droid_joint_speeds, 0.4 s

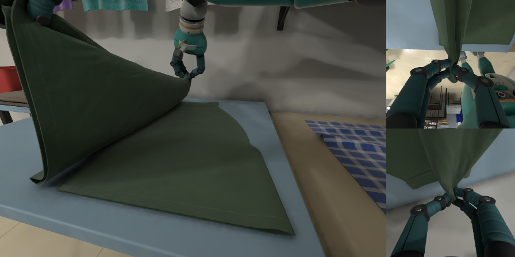R joints 104 33 -58 58 51 -72 -14, 771 -85 882, 57 0 -82, 40 87 28, 0, tips 0 -6 144, 12 12 144, -12 9 148. L joints 117 56 -63 106 -66 108 -33, 414 111 988, -19 8 -98, -41 -91 0, 0, tips 0 10 144, 12 -7 145, -12 -6 146. Torso joints 386. Base. Head -8 23. Camera 187 -14 946, 91 -14 -39, -15 -99 0

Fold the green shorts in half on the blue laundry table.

[0.00, -0.01, 0.00, -0.01, 0.00, 0.00, 0.00, 1.00, 0.000, 0.000, 0.000, 0.000, 0.000, 0.000, 0.000, 0.000, 0.000, 0.00, 0.00, 0.00, 0.00, 0.00, 0.00, 0.00, 1.00, 0.000, 0.000, 0.000, 0.000, 0.000, 0.000, 0.000, 0.000, 0.000, 0.000, -0.002, -0.001, -0.001, 0.00, 0.00]
